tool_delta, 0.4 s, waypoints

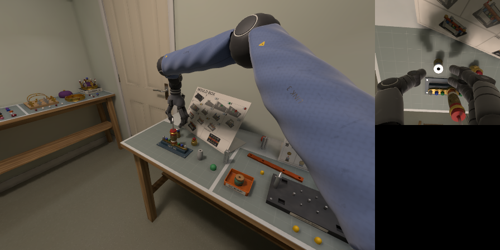R -66 409 798, 0 100 -1, 82 -1 -58, 52, tips 0 -38 177, 15 36 178, -15 36 178. Base. Head 2 28. Camera 1365, 0 47 88, 100 0 0

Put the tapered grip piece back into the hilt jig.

R502501575500500500501t500500500i500501500m500500500 B500500500
